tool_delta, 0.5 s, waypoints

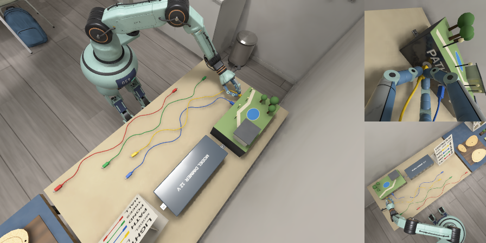R 381 826 622, 65 42 -64, -46 -45 -77, 5, tips 0 -14 145, 4 2 145, -12 7 146. Base. Camera 880, 5 89 45, 100 -6 0

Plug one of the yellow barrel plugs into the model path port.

R504501508499500500513t499525484i480488484m527479476 B500500500
